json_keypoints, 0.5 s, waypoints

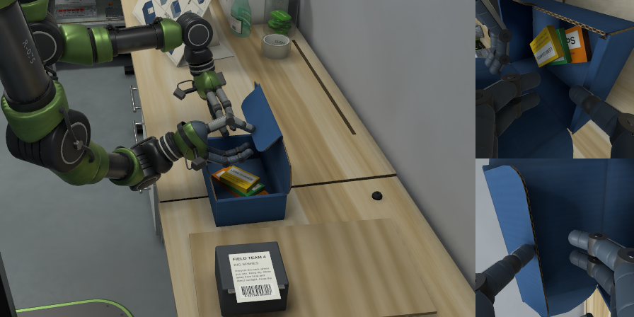R 500 40 151, 100 -2 -10, -10 0 -100, 35, tips 0 -30 145, 12 22 147, -12 23 147. L 482 160 103, 24 -74 -62, 1 65 -76, 29, tips 0 24 145, 12 -23 147, -12 -23 146. Base. Camera 224 -1031 922, 19 78 -60, 98 -21 3
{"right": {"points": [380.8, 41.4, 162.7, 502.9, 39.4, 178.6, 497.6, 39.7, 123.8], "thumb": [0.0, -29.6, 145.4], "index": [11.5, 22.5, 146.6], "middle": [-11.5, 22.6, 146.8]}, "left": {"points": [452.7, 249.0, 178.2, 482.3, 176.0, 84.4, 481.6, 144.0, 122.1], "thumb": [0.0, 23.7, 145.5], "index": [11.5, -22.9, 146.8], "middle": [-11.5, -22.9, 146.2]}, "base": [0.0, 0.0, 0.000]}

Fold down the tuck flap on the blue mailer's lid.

{"right": {"points": [355.0, 43.4, 176.8, 477.1, 39.8, 183.1, 470.2, 41.5, 135.7], "thumb": [0.0, -23.1, 145.8], "index": [11.5, 22.6, 146.5], "middle": [-11.5, 22.7, 146.7]}, "left": {"points": [453.4, 252.1, 181.1, 482.7, 183.7, 81.5, 481.9, 141.9, 131.1], "thumb": [0.0, 38.7, 148.1], "index": [11.5, -22.8, 146.9], "middle": [-11.5, -23.5, 146.0]}}
